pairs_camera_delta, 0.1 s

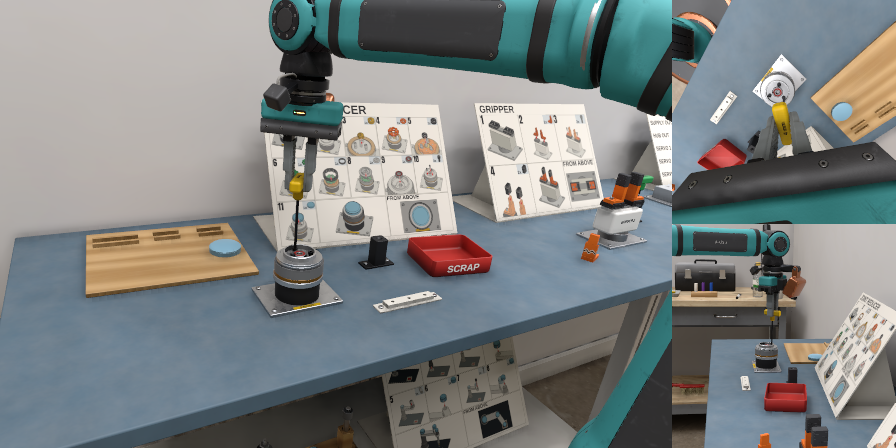R -56 -64 735, -9 93 37, -99 -13 9, 17. Camera 1258, 8 -93 -37

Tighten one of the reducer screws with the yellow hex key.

position x=+0 y=+0 z=+0 rotation rx=-0.1 ry=+2.8 rz=+0.5 grip=-9
